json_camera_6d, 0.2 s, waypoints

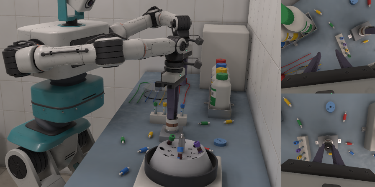R 117 76 1381, -1 95 31, -39 28 -88, 30. L 165 -38 1578, -1 95 31, -49 26 -83, 64. Base. Camera 589, 1 -95 -31
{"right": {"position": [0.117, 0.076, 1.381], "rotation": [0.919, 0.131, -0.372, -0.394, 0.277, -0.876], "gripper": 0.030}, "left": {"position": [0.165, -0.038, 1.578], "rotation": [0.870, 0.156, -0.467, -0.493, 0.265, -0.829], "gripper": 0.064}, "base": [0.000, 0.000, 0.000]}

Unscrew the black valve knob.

{"right": {"position": [0.117, 0.077, 1.381], "rotation": [0.914, 0.133, -0.384, -0.406, 0.275, -0.872], "gripper": 0.044}, "left": {"position": [0.165, -0.037, 1.578], "rotation": [0.870, 0.158, -0.467, -0.493, 0.263, -0.830], "gripper": 0.064}, "base": [0.000, 0.000, 0.000]}
